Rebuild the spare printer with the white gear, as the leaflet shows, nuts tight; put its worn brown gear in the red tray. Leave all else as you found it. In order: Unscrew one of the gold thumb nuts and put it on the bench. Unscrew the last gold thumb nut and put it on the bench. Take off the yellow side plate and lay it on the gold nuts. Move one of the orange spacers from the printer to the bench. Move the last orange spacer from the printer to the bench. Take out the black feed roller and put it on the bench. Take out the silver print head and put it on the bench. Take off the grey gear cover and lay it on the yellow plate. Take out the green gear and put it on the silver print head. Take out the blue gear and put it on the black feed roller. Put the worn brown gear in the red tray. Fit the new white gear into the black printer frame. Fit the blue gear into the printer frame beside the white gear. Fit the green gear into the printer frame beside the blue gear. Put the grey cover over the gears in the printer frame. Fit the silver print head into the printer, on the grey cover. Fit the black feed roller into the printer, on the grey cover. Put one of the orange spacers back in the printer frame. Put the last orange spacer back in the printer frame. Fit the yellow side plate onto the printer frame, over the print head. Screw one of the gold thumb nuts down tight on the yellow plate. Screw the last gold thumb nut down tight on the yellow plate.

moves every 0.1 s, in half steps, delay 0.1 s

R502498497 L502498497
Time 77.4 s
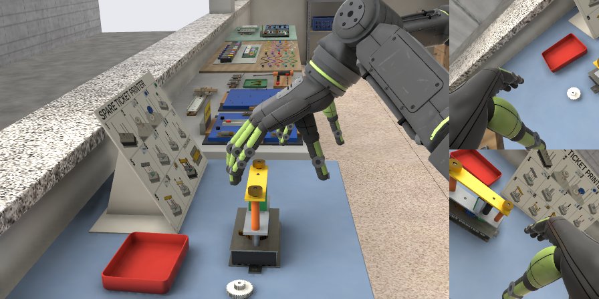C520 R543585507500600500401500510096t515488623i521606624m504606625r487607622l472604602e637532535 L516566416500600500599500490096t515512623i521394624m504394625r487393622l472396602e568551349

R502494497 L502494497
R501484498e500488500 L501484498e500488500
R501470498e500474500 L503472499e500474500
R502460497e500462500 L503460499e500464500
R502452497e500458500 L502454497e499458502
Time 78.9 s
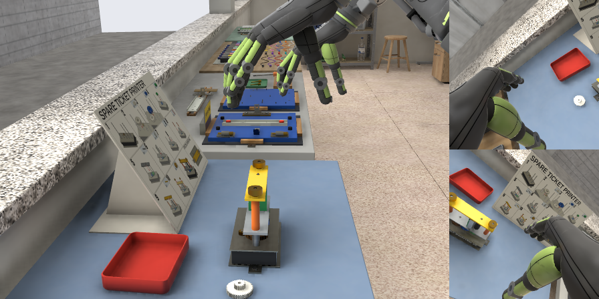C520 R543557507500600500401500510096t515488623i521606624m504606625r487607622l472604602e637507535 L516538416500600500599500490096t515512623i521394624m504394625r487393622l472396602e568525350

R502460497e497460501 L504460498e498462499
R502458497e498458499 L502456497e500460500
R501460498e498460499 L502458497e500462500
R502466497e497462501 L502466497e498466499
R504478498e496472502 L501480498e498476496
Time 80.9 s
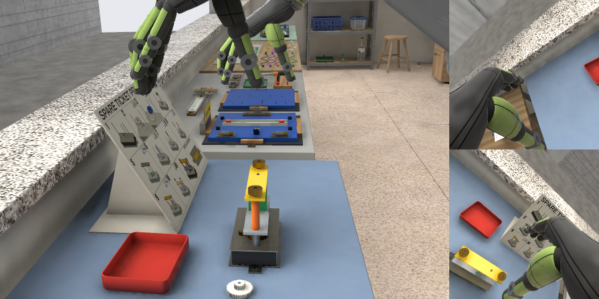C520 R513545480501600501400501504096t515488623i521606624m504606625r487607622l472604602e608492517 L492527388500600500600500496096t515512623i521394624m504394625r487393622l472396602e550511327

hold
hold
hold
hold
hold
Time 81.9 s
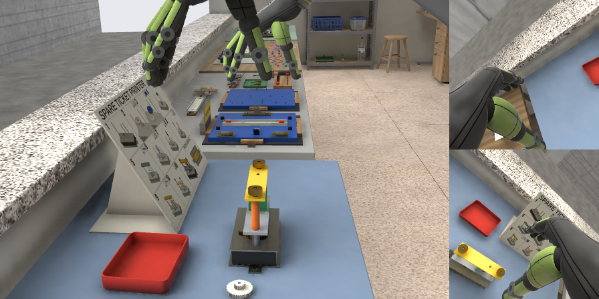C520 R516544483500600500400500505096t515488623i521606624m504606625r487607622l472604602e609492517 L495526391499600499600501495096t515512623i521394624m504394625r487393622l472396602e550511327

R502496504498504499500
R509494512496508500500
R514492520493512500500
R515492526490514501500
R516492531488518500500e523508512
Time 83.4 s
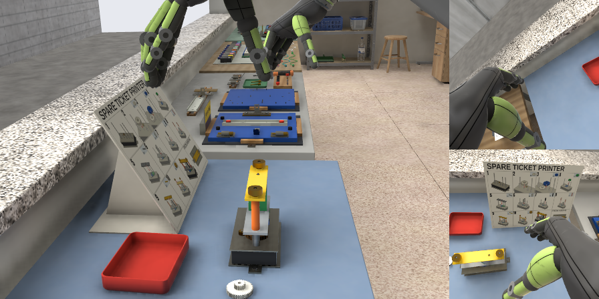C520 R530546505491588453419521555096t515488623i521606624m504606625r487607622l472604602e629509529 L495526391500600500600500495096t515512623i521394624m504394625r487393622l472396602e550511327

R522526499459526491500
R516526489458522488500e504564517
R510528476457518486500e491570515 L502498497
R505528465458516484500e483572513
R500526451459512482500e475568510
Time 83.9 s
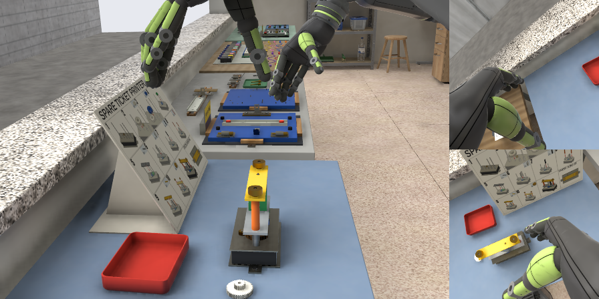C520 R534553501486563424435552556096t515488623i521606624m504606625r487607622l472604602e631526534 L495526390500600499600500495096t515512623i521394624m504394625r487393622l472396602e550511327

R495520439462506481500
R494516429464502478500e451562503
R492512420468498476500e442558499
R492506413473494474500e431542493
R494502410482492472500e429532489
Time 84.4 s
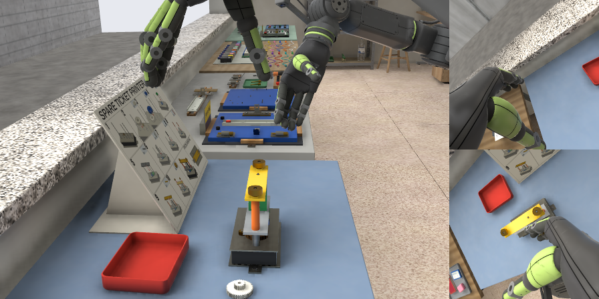C520 R532557480495534406453582533096t515488623i521606624m504606625r487607622l472604602e617546535 L495526390500600499600500495096t515512623i521394624m504394625r487393622l472396602e550511327

R498500407489490472500e425522485
R501498407493486472500e423508481
R505494407501486472500e419494476
R511492413510486473500e421482473
R515492418516488477500e424470470
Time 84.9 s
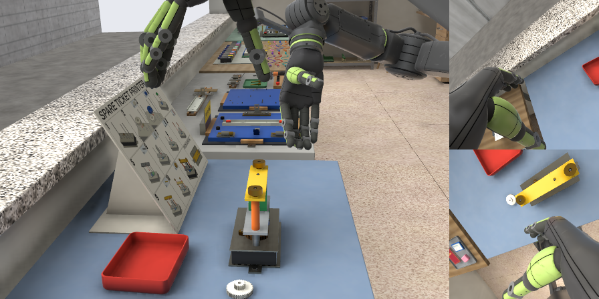C520 R533557455515531406474593526096t515488623i521606624m504606625r487607622l472604602e595546529 L495526390500600499600500495096t515512623i521394624m504394625r487393622l472396602e550511327

R517490426522490479500e426464464
R521490435527490479500e432454461 Le498500499
R519492446532494482500e439438458
R519498458537498485500e451438461
R518496471541500490500e458434458
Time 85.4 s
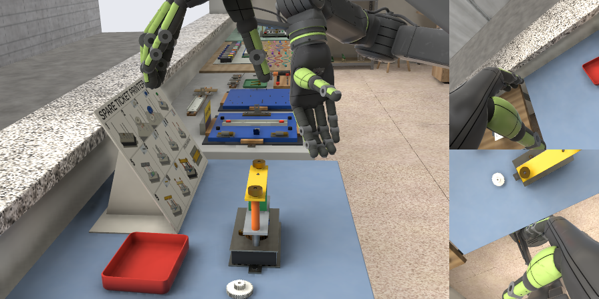C520 R537557440527549417488587547096t515488623i521606624m504606625r487607622l472604602e581535521 L495527390500600499600500495096t515512623i521394624m504394625r487393622l472396602e550511327

R516496482544502494500e464430455
R514494492544506497500e475428457
R512490500545508499500e482426456
R509488508544510501500e489428456
R506484513543514503500e497430456
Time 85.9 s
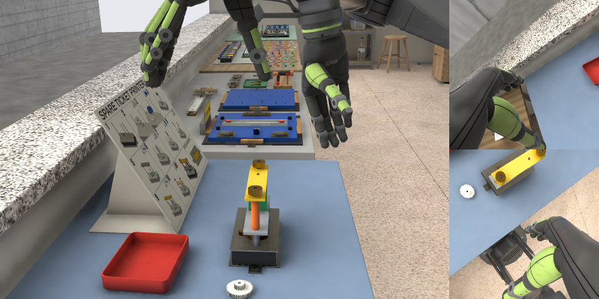C520 R541557439526578443495561579096t515488623i521606624m504606625r487607622l472604602e572516509 L495526390500600499600500495096t515512623i521394624m504394625r487393622l472396602e550511327

R506482518541516506500e503434457
R504478521540516508500e506440459
R504476524537516509500e509446463
R503474525534516509500e512450465
R504474524531514510500e513454468
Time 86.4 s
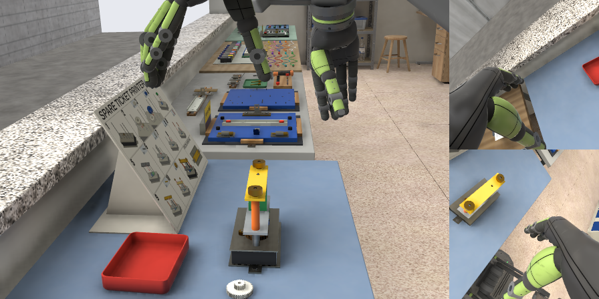C520 R541552446514595472506527596096t515488623i521606624m504606625r487607622l472604602e574498498 L495526390500600500600500495096t515512623i521394624m504394625r487393622l472396602e550511327

R504474521527514510500e513460471
R504474521524514510500e514466473
R505476519521512508500e514472478
R505480515516510508500e511478481
R504484512513508506500e509484485
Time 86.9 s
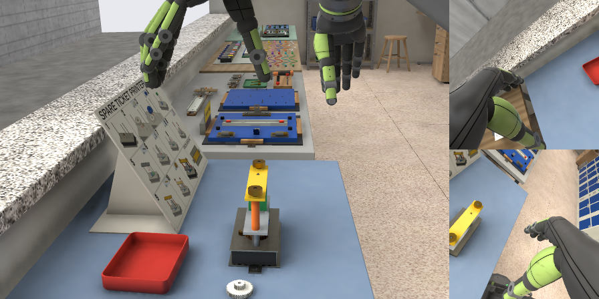C520 R541546453503600494517505598096t515488623i521606624m504606625r487607622l472604602e578488491 L495526390500600500600500495096t515512623i521394624m504394625r487393622l472396602e550511327

R504488509510506504500e506488487
R501490506505504503500
hold
hold
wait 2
R504498498
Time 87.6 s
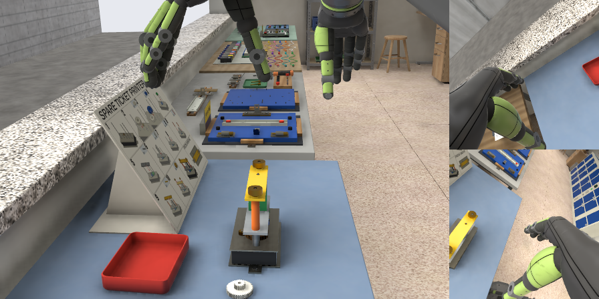C520 R541544455500600500521500598096t515488623i521606624m504606625r487607622l472604602e580484489 L495526390500600500600500495096t515512623i521394624m504394625r487393622l472396602e550511327

R504496498
R504496498
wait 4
Ri501500500r500487501l500497502
Ri502500500m501500500r500460494l502476507
Rm502500500r502439468l506444494
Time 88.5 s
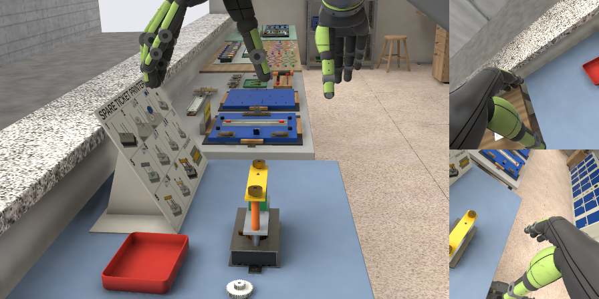C520 R541543455500600500521500598096t515488623i522606624m504606625r487599622l472603603e580484489 L495526390500600500600500495096t515512623i521394624m504394625r487393622l472396602e550511327

Ri502500500m502500500r503448451l507438465
Rr502474452l505461454
Rr501495473l502489463
Rl500500487
Rt500502501i500497501m500498500l500501494
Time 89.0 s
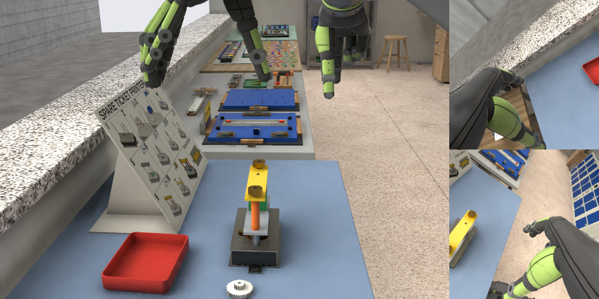C520 R541543455500600500521500598096t515488623i524605624m506606625r490540567l479538562e580484489 L495526390500600500600500495096t515512623i521394624m504394625r487393622l472396602e550511327

R497488501500502500500t500512501i500485501m500488500r500500499e504492490
R492474502502508501500e511480478
R476494504502518501500t500514501i500489500m500488500e503478464
R458534507500528500500t500512500i500490500m500488500e477500460
R447564510500534500500t500513500i500489500m500488500e452526468
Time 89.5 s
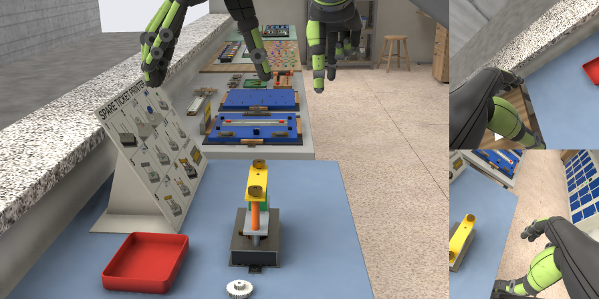C520 R537543455500600500531500595075t515502625i524590626m506593625r490540566l478539559e581481484 L495526390500600500600500495096t515512623i521394624m504394625r487393622l472396602e550511327

R444576510500536500500t500512500i500489500m500488500e440542475
R446576512500536500500t500511500i500489500m500488500
R449576511502536501500t500510500i500495500m500488500
R450576512502536501500t500508500i500494500m500495500
R450576509499536502500t500503500m500496500
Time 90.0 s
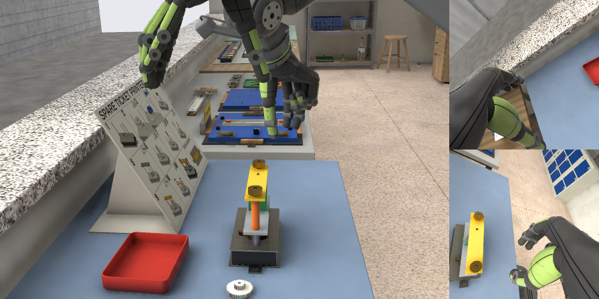C520 R520566459501600501564499577038t515520625i524574626m506573625r490540566l478539559e563496476 L495526390500600500600500495096t515512623i521394624m504394625r487393622l472396602e550511327

R455576508499532502500t500499500i500498500m500499500
R463574508502526501500t500509498i499494499m500493498r500500499l501500499e458576488
R478562505502516501500t500502499i500498499m500499499r501500500l501500500
R492548502499506502500t500501500i500500499m501500500r500500501
R500528500i500502500m500503501r500500501l500500501
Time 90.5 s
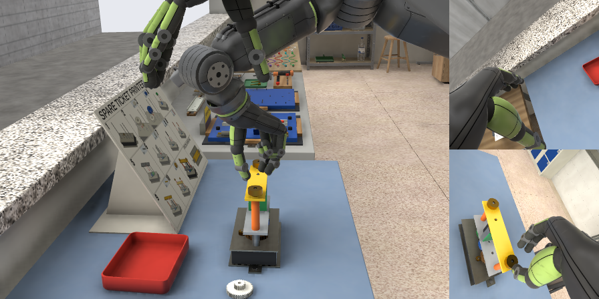C520 R511585460501600500578499562030t515525624i523570625m506570624r491540566l479539559e554512473 L495526390500600500600500495096t515512623i521394624m504394625r487393622l472396602e550511327

Rt500498501m500501501
hold
R503498499500500500500
hold
R503504499
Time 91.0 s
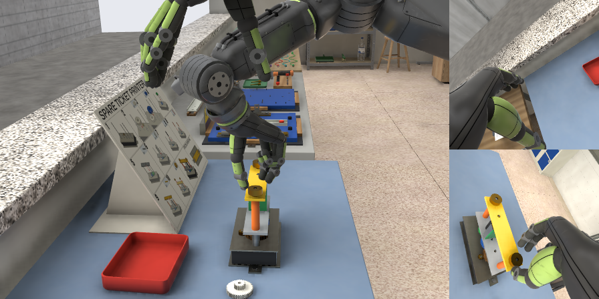C520 R511586460501600500578499562034t515523625i523571625m506571625r490540566l479539560e554513474 L495526390500600500600500495096t515512623i521394624m504394625r487393622l472396602e550511327

R503514499e496508491
R503518499e495510490
R503514499e495510492
R503506499
R503502499
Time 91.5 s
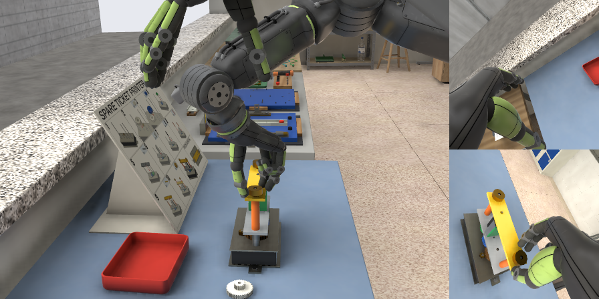C520 R511590460501600500578499562033t515523625i523571625m506571625r490540566l479539560e553514473 L495526390500600500600500495096t515512623i521394624m504394625r487393622l472396602e550511327

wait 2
Rt500503500i500499501m500497500
R503496499500496500500t500506500i500496501m500495500
R503496499500494500500i500496500m500495500e499510509
R503498499499494502500t500505500i500494500m500495500e497512512
R504500500499494502500t500505500i500493500m500495500
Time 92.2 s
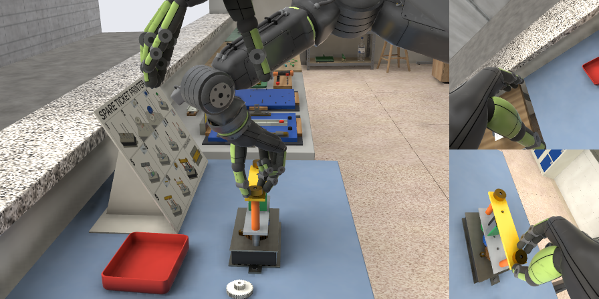C520 R511590460501600500576500565024t515527625i523567626m506566625r490540566l479539560e553515474 L495526390500600500600500495096t515512623i521394624m504394625r487393622l472396602e550511327

R504498500500492500500t500500499m500495500
R502498501500486500500i500493500m500495500
R502498501500474500500t500504499i500497499m500499499
R503496499498450499500t501517496i499492497m500495497r500500498l500500499
R500498500500426500500t503529491i498487495m500490495r500500497l501500497
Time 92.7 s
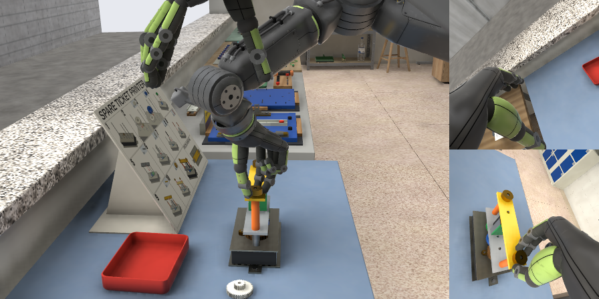C520 R511590460501600499564500577020t515527624i524562626m506561625r490540566l479539560e554514475 L495526390500600500600500495096t515512623i521394624m504394625r487393622l472396602e550511327

R502498501500408500500t503536485i497482493m499486493
R502498501500400500500r500500497l501501497e523490554
R502498501500396500500i497481493r500500497l501500497e526506572
R501496503497394501500t504533486r500500497e533512581
R501496503497394501500i497481492r500500497l500500498
